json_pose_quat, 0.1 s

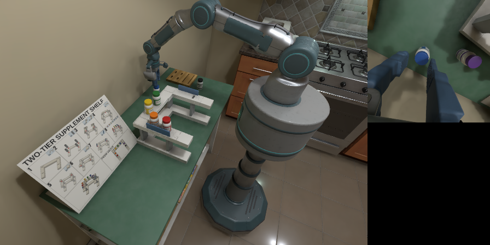R 736 -47 105, 0 0 -100, -30 96 0, 45. Base. Camera 124 814 844, 29 -63 -72, -89 -45 4
{"arm": {"position": [0.736, -0.047, 0.105], "rotation": [0.000, 0.149, -0.989, 0.001], "gripper": 0.045}, "base": [0.000, 0.000, 0.000]}

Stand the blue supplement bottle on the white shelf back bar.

{"arm": {"position": [0.736, -0.047, 0.084]}}
